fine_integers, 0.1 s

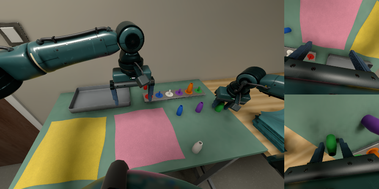R 427 -464 29, 24 -10 -96, 42 91 1, 44. L 415 -38 160, 0 0 -100, 0 100 0, 110. Base. Head -10 41. Camera 112 -15 448, 74 -13 -66, -18 -98 0
42742,-46403,2934,6201,28098,-669,4383,41480,-3777,16026,4,-31413,-1,11000,0,0,0,-1784,7210

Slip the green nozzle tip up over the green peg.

42734,-46423,2955,6206,28099,-668,2183,41481,-3781,16027,4,-31413,-1,11000,0,-4,0,-1787,7209
